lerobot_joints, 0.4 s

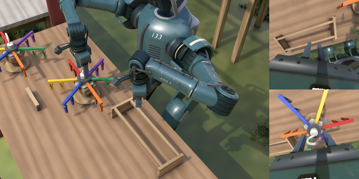R joints 110 24 -91 97 -71 95 -104, 426 -57 947, 0 0 -100, -4 -100 0, 58. L joints 124 62 -97 122 116 -101 30, 344 242 973, 0 0 -100, -52 -85 0, 22. Torso joints 251. Base. Camera 809 874 1892, -39 -55 -74, -82 57 1
{"right_j1.pos": 109.7, "right_j2.pos": 24.2, "right_j3.pos": -90.9, "right_j4.pos": 97.1, "right_j5.pos": -71.0, "right_j6.pos": 94.8, "right_j7.pos": -104.0, "right_grip.pos": 53, "left_j1.pos": 123.9, "left_j2.pos": 61.6, "left_j3.pos": -97.1, "left_j4.pos": 121.7, "left_j5.pos": 115.9, "left_j6.pos": -100.6, "left_j7.pos": 30.3, "left_grip.pos": 20, "t1.pos": 250.8, "forward.pos": 0.0, "left.pos": 0.0, "turn_left.pos": 0.0}

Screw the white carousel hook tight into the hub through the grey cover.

{"right_j1.pos": 106.2, "right_j2.pos": 24.5, "right_j3.pos": -86.7, "right_j4.pos": 97.2, "right_j5.pos": -73.7, "right_j6.pos": 97.5, "right_j7.pos": -151.0, "right_grip.pos": 12, "left_j1.pos": 123.8, "left_j2.pos": 61.6, "left_j3.pos": -97.1, "left_j4.pos": 121.8, "left_j5.pos": 115.8, "left_j6.pos": -100.5, "left_j7.pos": 30.3, "left_grip.pos": 20, "t1.pos": 251.3, "forward.pos": -0.2, "left.pos": 0.2, "turn_left.pos": 0.0}
